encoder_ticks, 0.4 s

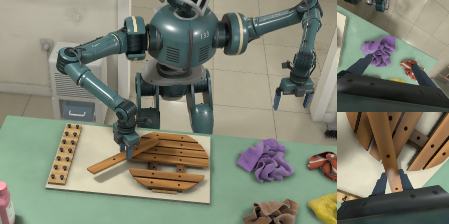R joints 103 57 -113 102 -85 78 -74, 459 -294 861, -1 -1 -100, 89 45 -1, 34. L joints -30 129 32 100 122 -80 28, 438 338 1018, 0 0 -100, 0 100 0, 110. Torso joints 323. Base. Camera 1766 -457 2218, -73 18 -66, 18 98 6
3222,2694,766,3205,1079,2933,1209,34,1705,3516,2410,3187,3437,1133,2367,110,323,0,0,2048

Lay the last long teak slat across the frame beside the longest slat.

3207,2558,777,3146,1106,2914,1490,22,1704,3516,2410,3188,3436,1135,2368,110,324,0,0,2048
